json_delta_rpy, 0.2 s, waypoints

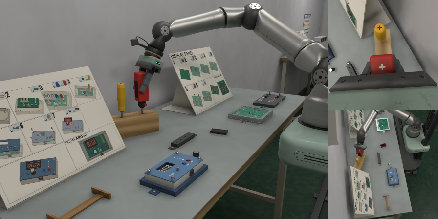R 637 241 171, 18 42 -89, 92 -40 -1, 42. Base. Camera -90 1128 422, 55 -79 -28, -82 -57 0

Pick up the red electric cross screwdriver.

{"arm": {"position": {"x": 0.0, "y": 0.0, "z": 25.0}, "rotation": {"roll": 0.1, "pitch": -0.1, "yaw": 0.0}, "grip": 0.01}}
